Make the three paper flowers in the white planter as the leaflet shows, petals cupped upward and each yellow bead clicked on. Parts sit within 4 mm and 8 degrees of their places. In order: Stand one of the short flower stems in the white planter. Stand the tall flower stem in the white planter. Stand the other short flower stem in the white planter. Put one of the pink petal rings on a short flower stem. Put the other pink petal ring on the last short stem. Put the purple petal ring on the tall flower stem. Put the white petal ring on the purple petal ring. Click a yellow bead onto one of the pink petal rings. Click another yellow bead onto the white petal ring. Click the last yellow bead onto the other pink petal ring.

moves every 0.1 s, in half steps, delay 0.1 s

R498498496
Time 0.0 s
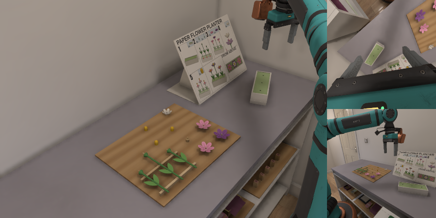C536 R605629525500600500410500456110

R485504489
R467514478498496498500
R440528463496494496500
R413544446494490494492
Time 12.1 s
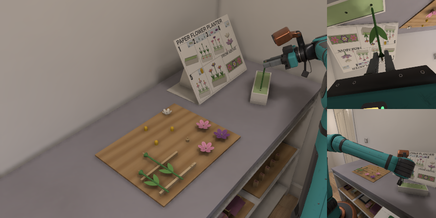C536 R604662552416545530467500406017

R498512498
R500512498
R500512498
R500512498
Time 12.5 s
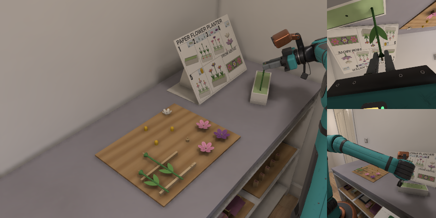C536 R604665552416545530467500406017

R500512498
R498512498
R498512496
R498512496
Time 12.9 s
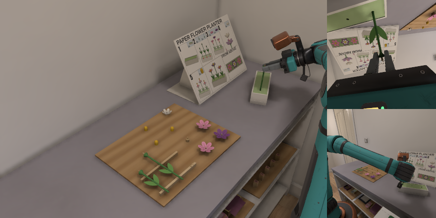C536 R604667552416545530467500406017

R500512496
R500512498
R500512498
R500512498
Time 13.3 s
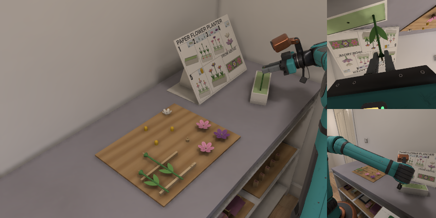C536 R604669552416545530467500406017

R498512498
R498512498
R498510498
hold
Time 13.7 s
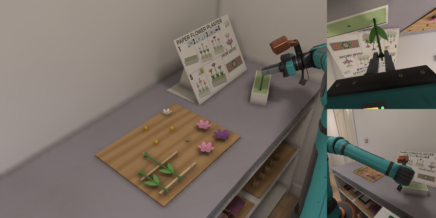C536 R604671552416545530467500406017

hold
hold
hold
R500498496500500500514
hold
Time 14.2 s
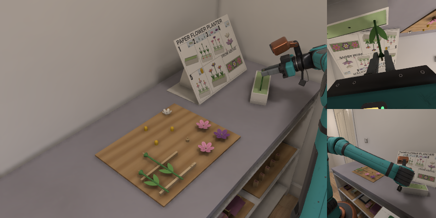C536 R604672552416545530467500406017

hold
R500496498
R498482496500500498500
R496458496498502494500
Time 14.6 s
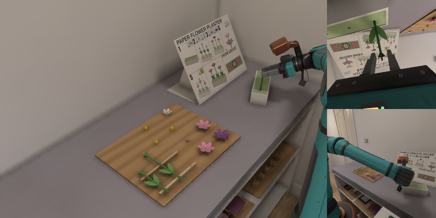C536 R604672552416545530467500406031

R479438483493504486500
R450432462487506479500
R419450440483508471500
R394478423480508467500
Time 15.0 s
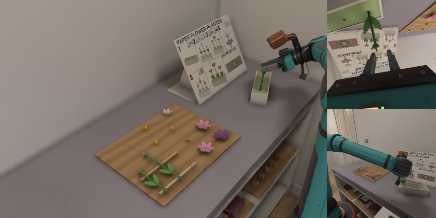C536 R598663548421554529464498407031

R384506414480510465500
R377524410480510465500
R377530408478510465500
R375532406478508465500
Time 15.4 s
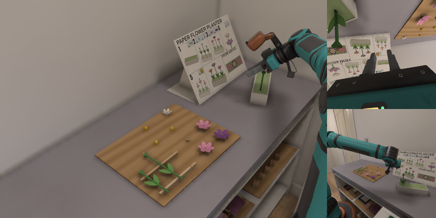C536 R583665537432568527460496409031

R377532406478508465500
R377532406480508465500
R377530406480510467500
R375530406480510467500
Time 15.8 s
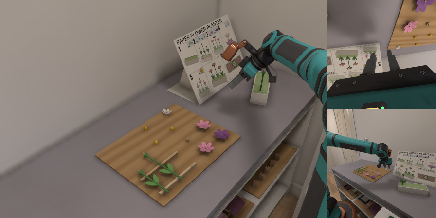C536 R562671521449584520454493412031

R375530406478510467500
R377530406478508467500
R377530406478508467500
R377530406478508467500
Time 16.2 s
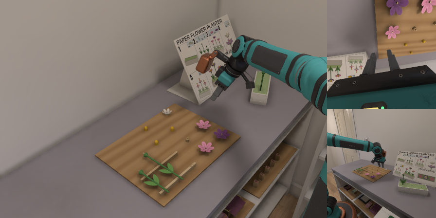C536 R543676507466593512448492415031

R377528406478510467500
R377528406478510465500
R377528406478510465500
R377528406478508467500
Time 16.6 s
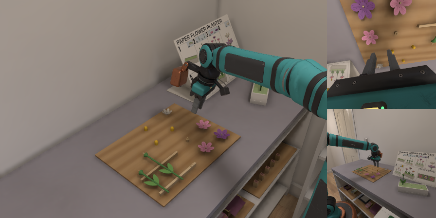C536 R525681493484599503442494418031

R377528406478508467500
R377526404478508467500
R377528404478510465500
R377526404478510465500
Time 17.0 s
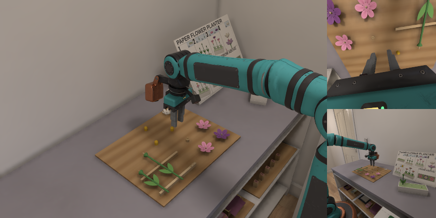C536 R506685479502600493438496422031

R381526408478510467500
R388524411478508469500
R402520425481508475500
R423514440483506481500
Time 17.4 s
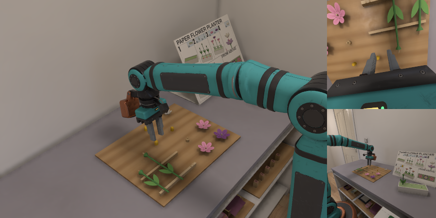C536 R489689465519597483434500425031

R446510457487504487500
R465504472
R481502483494502494500
R492500490
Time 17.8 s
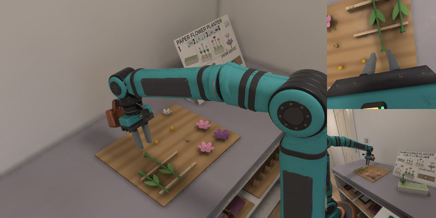C536 R482691460524594478433500426031

hold
hold
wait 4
R504498502
hold
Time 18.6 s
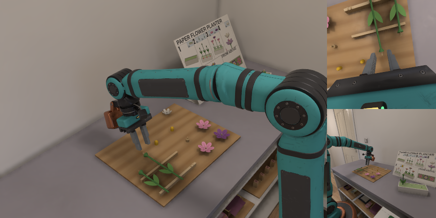C536 R481691459525594477432500427031

hold
R504496500
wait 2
R506510498498500498500
R508524496494500494500
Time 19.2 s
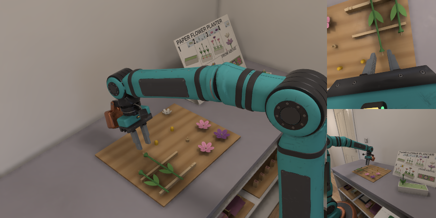C536 R481691459525594477432500427031

R510538494490500491500
R510546492487500487500
R510544492489500489500
R510538494492500490500
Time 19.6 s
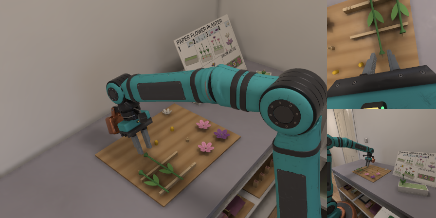C536 R482697459530591472432500427031

R508528494
R506518496
hold
hold
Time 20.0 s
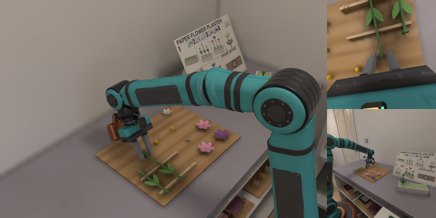C536 R483701458533589470432500427031

hold
R502500500500500500479
hold
hold
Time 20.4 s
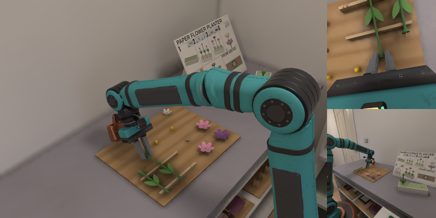C536 R483702458533589470432500427017

hold
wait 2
R506472502500498502504
R514448507502498504500
R537424526504496508500
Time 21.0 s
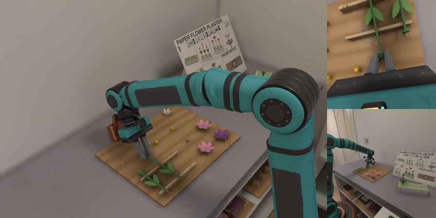C536 R483701458533589470432500426016

R564416549507494512500
R590420570509492514500
R604428581511490515500
R610434585511490515500
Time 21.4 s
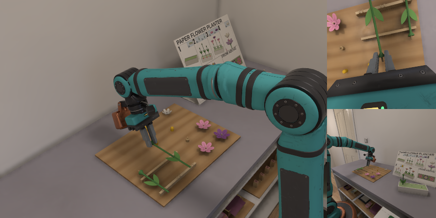C536 R490690464529592473434498425017

R614438586511490515500
R614438588511490515500
R617440590511490515500
R617440590513490515500
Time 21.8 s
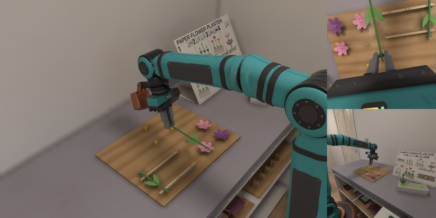C536 R509680479521596479439496421017

R617440590513490515500
R617442590513490515500
R617444590511490515500
R617448590511490515500
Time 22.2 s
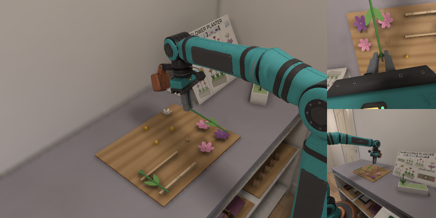C536 R523672491514598485442496418017

R617448590511490515500
R619450592513490515500
R619454592513490515500
R619458594513490515500
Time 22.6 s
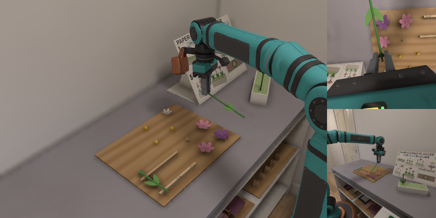C536 R543664507505599491448495415017

R621460592511490515500
R621462594511490515500
R621464594511490515500
R621468594511492515500
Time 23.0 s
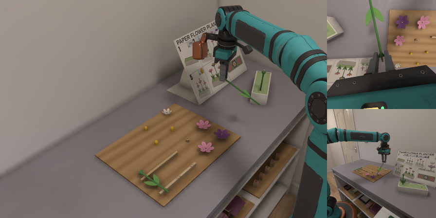C536 R558659519498600496452495412017

R621470594511492515500
R621472594511492515500
R621474594511490515500
R621476594513490515500
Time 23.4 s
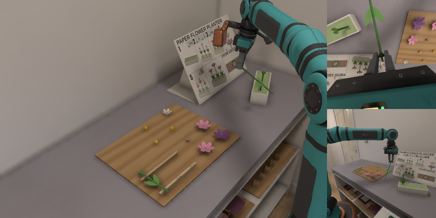C536 R578653536488599501457496410017

R621478592513490515500
R621476592513490515500
R619478590511492515500
R612478587511492513500
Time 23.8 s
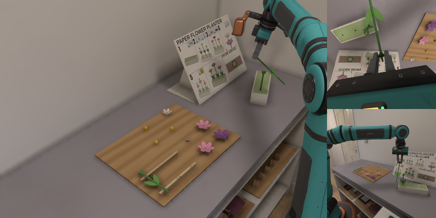C536 R594651549480598505461497408017

R602480579509492514500
R583484562508494510500
R562488547506496508500
R542490530
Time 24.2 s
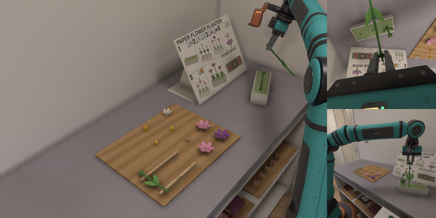C536 R610648562472596509466499406017

R525492519502498504500
hold
hold
hold
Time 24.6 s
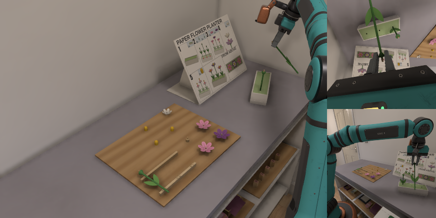C536 R616647566470595510467499406017

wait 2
R500496498
R498494498502500504500
R496490498504500510500
R490488498509500522500
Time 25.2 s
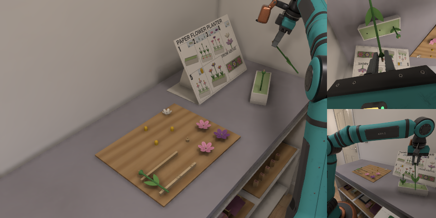C536 R616647567468594511467499406017

R486488501514500531500
R482488501516500541500
R480488503518500545500
R480490503518500549500
